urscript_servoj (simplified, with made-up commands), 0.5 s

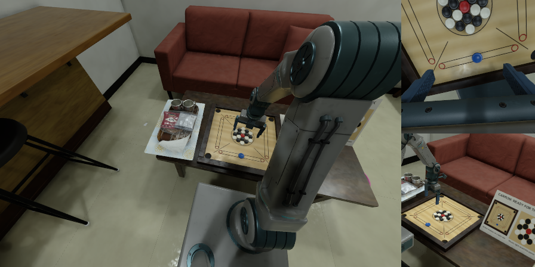R joints -10 20 -5 123 3 37 12, 463 35 681, 0 0 -100, -17 -99 0, 110. Torso joints 264. Base. Camera -6 167 1265, 56 13 -82, 23 -97 0
servoj([-0.1704, 0.3414, -0.0943, 2.1505, 0.0484, 0.6534, 0.2138])
rq_move(0)
set_torso([0.264])
set_base([0.000, 0.000, 0.0000])

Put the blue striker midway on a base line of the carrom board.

halt
